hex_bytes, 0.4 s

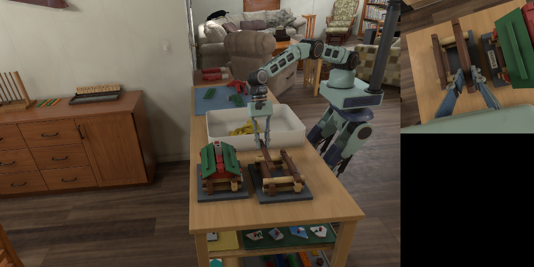R 214 607 954, 2 92 -39, -100 1 -4, 23. Base. Camera 764, -4 49 87, 100 9 0

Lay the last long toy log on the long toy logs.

800800800800800800FFF7F28E4800
